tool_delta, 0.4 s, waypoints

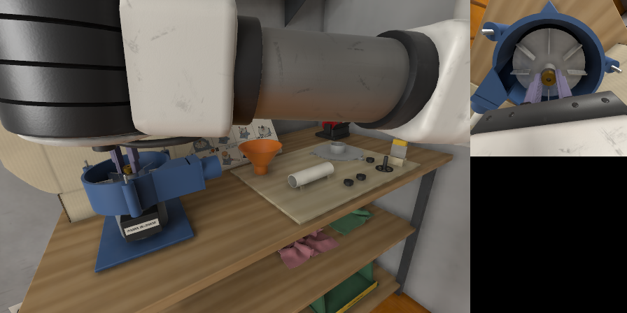R -267 184 459, 0 100 -1, -99 1 12, 26. Base. Camera 362, -3 36 93, 100 9 0

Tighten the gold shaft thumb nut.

R500499500500499602474 B500500500
